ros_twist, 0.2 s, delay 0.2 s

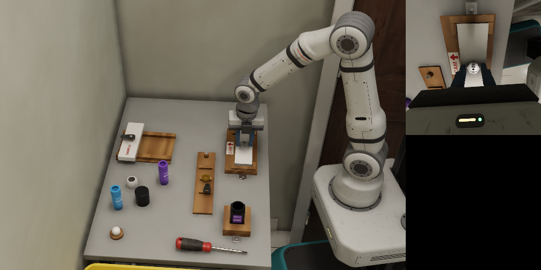R 377 -210 52, 0 0 -100, -99 16 0, 32. Camera 695 1016 1262, -11 -72 -68, -99 14 0

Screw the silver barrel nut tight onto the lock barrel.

twist: {linear: {x: -0.004, y: 0.001, z: 0.001}, angular: {x: 0.00, y: -0.01, z: 2.03}}
gripper: {position: 0.032}
